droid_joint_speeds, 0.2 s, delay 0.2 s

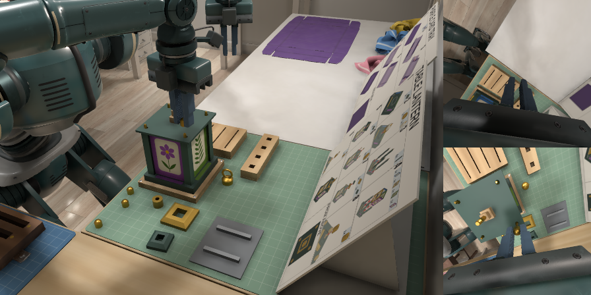R joints 128 19 -108 92 -54 86 -13, 425 -43 190, 0 0 -100, 98 -18 0, 14. L joints 135 61 -110 110 117 -101 -16, 381 283 202, 0 0 -100, 91 42 0, 11. Torso joints 256. Base. Camera 761 -589 563, -35 74 -57, 91 41 -3

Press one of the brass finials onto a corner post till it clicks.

[-0.06, 0.03, -0.04, 0.10, -0.07, -0.10, 0.05, 0.94, 0.00, 0.00, 0.00, 0.00, 0.00, 0.00, 0.00, 0.90, 0.000, 0.000, 0.000, 0.00]
